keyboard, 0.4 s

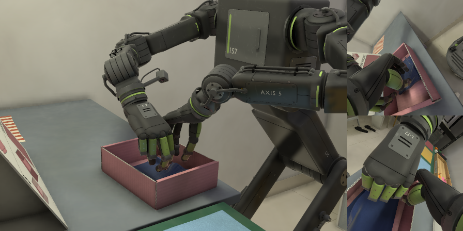R -25 369 806, 4 100 0, 63 -3 -78, 20, tips 15 29 124, 24 65 126, 6 64 125, -10 40 66, -21 40 59. L 26 372 865, -12 99 -4, 62 4 -78, 21, tips 15 -29 124, 21 -64 125, 4 -65 125, -12 -65 122, -28 -67 109. Base. Camera 438, 1 31 95, 100 -3 0

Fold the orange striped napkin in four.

R> a1 r40 w2 little 0 -1 1 L> a2 r40 w1
